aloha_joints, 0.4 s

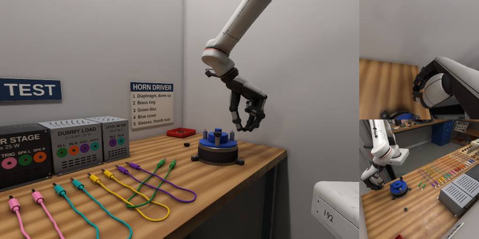R joints 59 21 104 -62 85 99, 202 -502 907, 0 1 -100, -97 -25 0, 17, tips 22 46 176, 33 86 178, 8 84 177, -14 60 80, -31 59 72. Torso joints 465. Base. Camera 422 260 1038, 4 -99 -14, -100 -4 0
[1.036, 0.367, 1.813, -1.081, 1.487, 1.724, 0.13, 0.022, 0.046, 0.176, 0.033, 0.086, 0.178, 0.008, 0.084, 0.177, -0.014, 0.060, 0.080, -0.031, 0.059, 0.072, 0.465, 0.000, 0.000, 0.000]

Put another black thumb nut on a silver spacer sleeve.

[1.013, 0.157, 2.024, -1.101, 1.163, 1.517, 0.02, 0.022, 0.053, 0.174, 0.032, 0.081, 0.177, 0.008, 0.080, 0.176, -0.015, 0.060, 0.080, -0.030, 0.059, 0.072, 0.465, 0.000, 0.000, 0.000]
